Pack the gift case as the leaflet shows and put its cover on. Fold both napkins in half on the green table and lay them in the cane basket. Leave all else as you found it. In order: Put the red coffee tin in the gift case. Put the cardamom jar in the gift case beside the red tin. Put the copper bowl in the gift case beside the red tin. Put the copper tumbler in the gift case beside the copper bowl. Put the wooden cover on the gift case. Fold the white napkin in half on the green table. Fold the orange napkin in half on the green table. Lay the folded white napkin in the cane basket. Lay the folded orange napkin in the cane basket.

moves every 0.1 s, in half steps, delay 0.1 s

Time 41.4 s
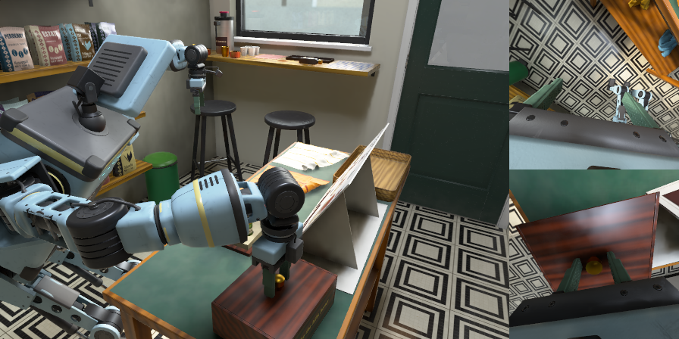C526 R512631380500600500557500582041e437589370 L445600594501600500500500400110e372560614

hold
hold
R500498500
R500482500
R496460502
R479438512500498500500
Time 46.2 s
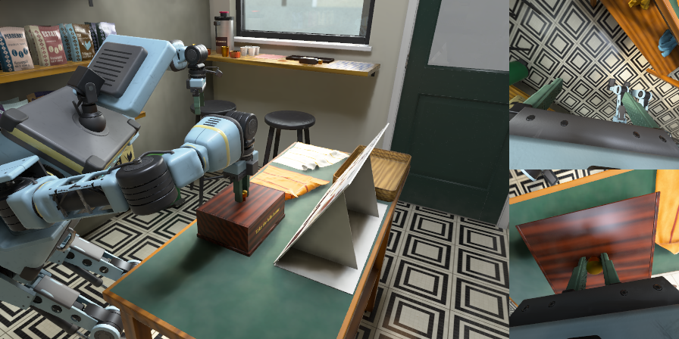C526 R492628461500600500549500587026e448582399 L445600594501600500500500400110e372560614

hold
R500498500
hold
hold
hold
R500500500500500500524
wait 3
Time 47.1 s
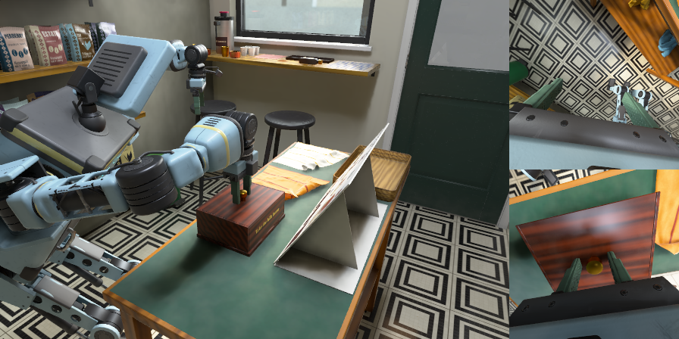C526 R492628461500600500549500587050e448582399 L445600594501600500500500400110e372560614

R500494500
R500482500
R498468506502504500500
R493462516502512502500
R486468525502520502500
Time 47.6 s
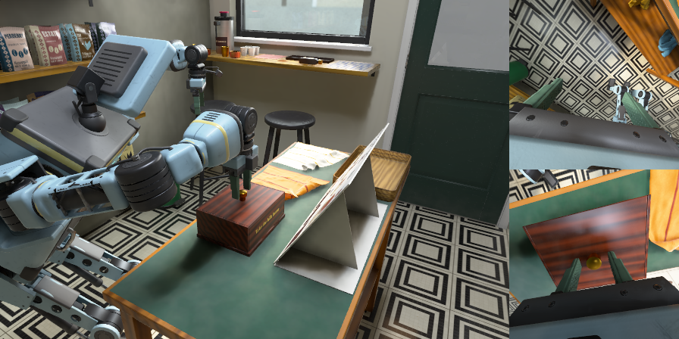C526 R492623462500600501551499586050e448581400 L445600594501600500500500400110e372560614

R483488535504528500500
R481508541504532500490
R479516543504534502500
R479514543506534502500
R479514545506534502500
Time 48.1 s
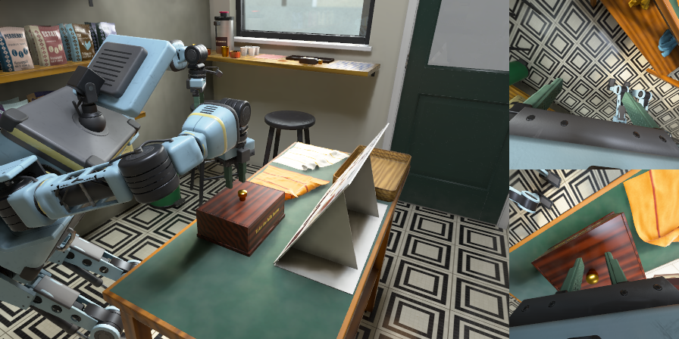C526 R487622472499600504573498568040e448579405 L445600594501600500500500400110e372560614

R479514543504534502500
R481514543504534502500
R481514543506534500500
R481514543506534500500e499492518
R481512543504534502500
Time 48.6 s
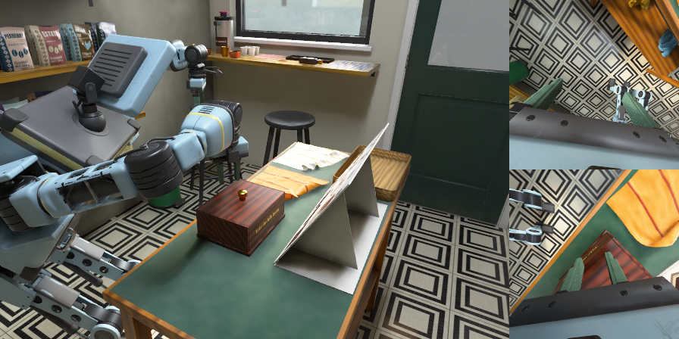C526 R482626483500600508590497544040e449579410 L445600594501600500500500400110e372560614

R481512543504536502500
R479514543506536502500
R481514543506534500500
R481514543504534500500
R481514543504534502500
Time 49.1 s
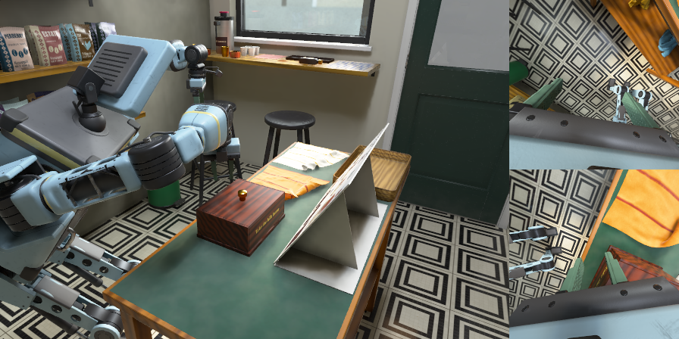C526 R476630497502599512600497508040e449578417 L445600594501600500500500400110e372560614

R481514543506534502500
R481514543506534502500
R481512541504534502500
R481512541504534500500
R483512537504530500500
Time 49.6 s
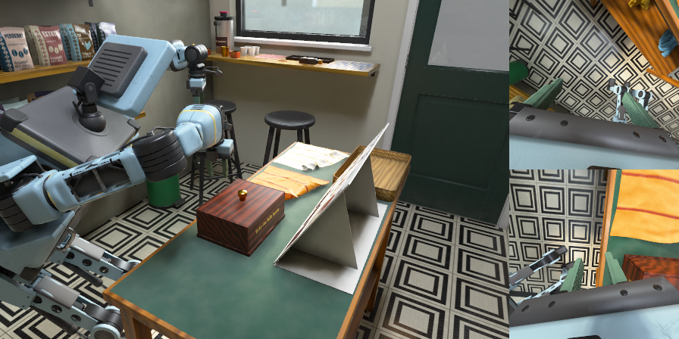C526 R471633508505599515597499475040e449578425 L445600594501600500500500400110e372560614

R486510529504522500500
R493506518502514500500
R497502508
R500500502500502500500
hold
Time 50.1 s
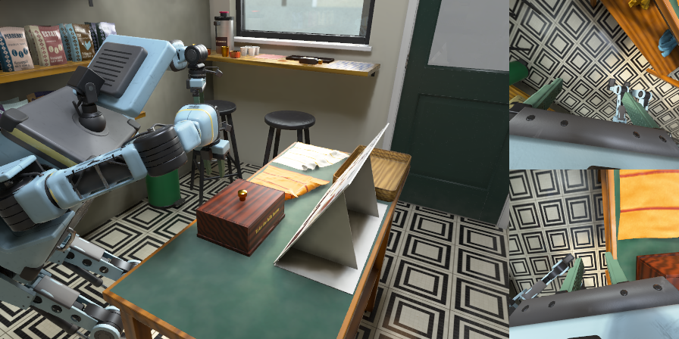C526 R469635514507598516592500461040e448577430 L445600594501600500500500400110e372560614

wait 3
L500502502
L499504508498502500500
L497506516496504498500
L496510522494504498500e487518511
L494512526492506497500e485522513
L494516528492508495500e485532517
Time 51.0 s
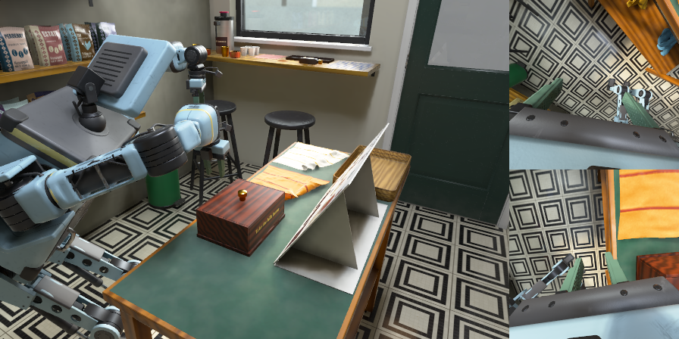C526 R469635514507598516592500461040e448577430 L445602597502600498498498400110e371563616

L496524532492510495500e484540521
L497530534490512495500e486544521
L500536532488514495500e488550521
L502542528486518493500e494558522
L504546524486522493500e498564522
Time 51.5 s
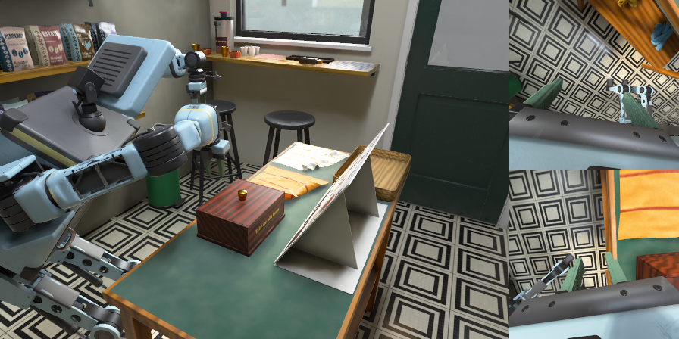C526 R469635514507598516592500461040e448577430 L444609606506599488487489401110e367574621

L509552519488526493500e507562519
L515556509488528493500e515568517
L524558500488532493500e527568514
L531560490489536491500e533566511
L538560481491540491500e542564505
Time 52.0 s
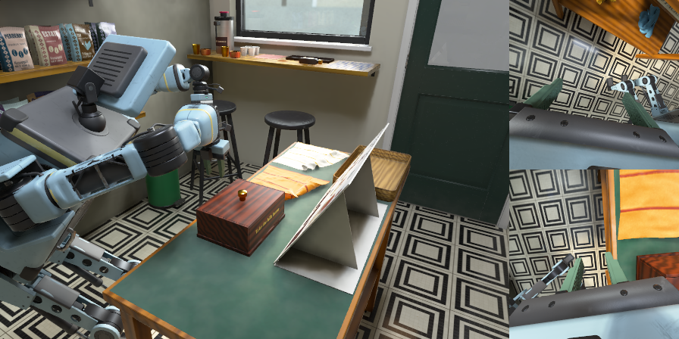C526 R469635514507598516592500461040e448577430 L447623610507596474461478410110e370593626

L544554469493544489500e552562502
Re498500500 L547550461495546490500e558554496
L552542454497548488500e561542493
L558534444499554488500e575536486
L559528440503552488500e576524482
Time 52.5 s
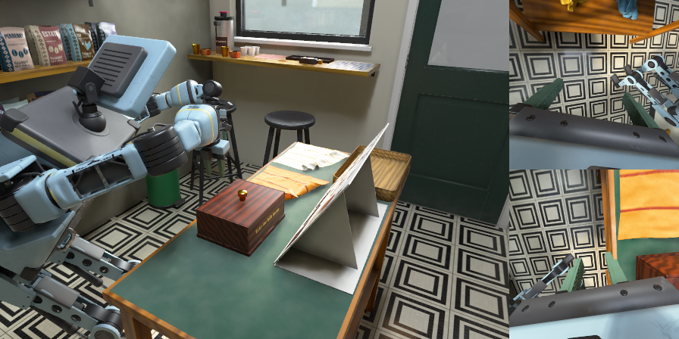C526 R469635514507598516592500461040e448577430 L459638601503594465426478436110e384608626

L555520440507550488500e570512479
L552512442509550487500e574500475
L551504442511550489500e568496473
L548498445513548489500e566488471
L546494449513546489500e558484470
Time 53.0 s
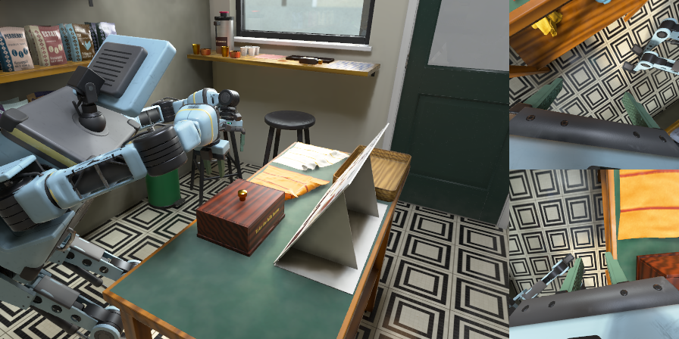C526 R469635514507598516592500461040e448577430 L475643585497596471403490478110e405611619

L540490453515544489500e554476470
L535486459517540491500e546472471
L533484464517534493500e542472471
L528482470515530493500e534472474
L524482476515528493500e530476476
